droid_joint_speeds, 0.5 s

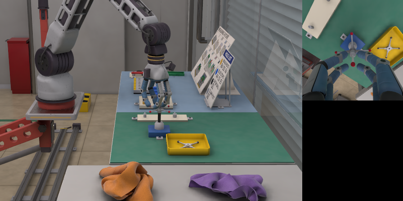R joints 42 28 97 0 55 6, 706 -381 1003, 0 0 -100, 66 -75 0, 22, tips 19 -19 146, 18 19 146, -18 18 146, -18 -18 146. Torso joints 399. Camera 639 -2116 1534, 3 96 -29, 100 -3 1

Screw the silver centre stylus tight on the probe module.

[-0.03, 0.07, -0.13, -0.01, 0.05, -2.21, 0.82, 0.000, 0.000, 0.000, 0.000, 0.000, 0.000, 0.000, 0.002, 0.000, 0.000, 0.000, 0.000, 0.000]
